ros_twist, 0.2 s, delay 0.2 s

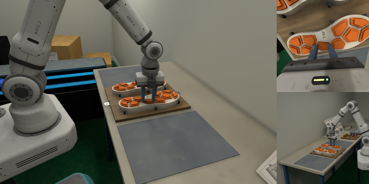R 472 -163 44, 0 2 -100, 88 -47 -1, 35. Base. Camera 27 -656 456, 54 68 -50, 79 -61 2

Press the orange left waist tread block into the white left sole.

twist: {linear: {x: 0.001, y: 0.001, z: -0.033}, angular: {x: 0.00, y: 0.00, z: 0.00}}
gripper: {position: 0.030}
cmd_vel: {linear: {x: 0.000, y: 0.000}, angular: {z: 0.00}}
